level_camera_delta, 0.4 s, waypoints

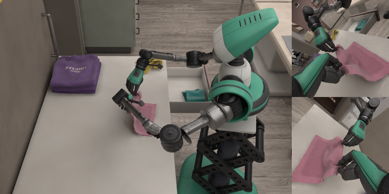R -49 1217 1397, -13 99 0, -42 -6 -91, 0, tips 15 47 121, 22 58 126, 4 56 125, -13 49 122, -28 52 110. L -91 1212 1249, -10 99 7, -26 4 -97, 0, tips 20 -46 122, 22 -61 126, 4 -51 123, -12 -50 122, -28 -52 109. Base. Camera 2139, 1 67 74, 100 -1 0

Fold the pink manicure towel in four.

R465537509502500504500t506529482i498474488m501488494r500500500l500500500 L465537509500500504500t501469481i498527488m501506497r500500500l500500500 B500500500
